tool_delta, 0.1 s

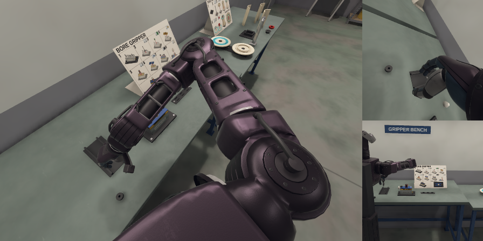R -216 470 141, 4 100 1, -99 4 -12, 41, tips 12 12 104, 20 67 105, 5 66 105, -8 33 55, -18 33 50. Base. Camera 616, 0 83 56, 100 0 0

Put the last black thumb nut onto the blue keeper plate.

R541517520498500469501t500500500i500500500m500500500r500500499l500500499 B500500500
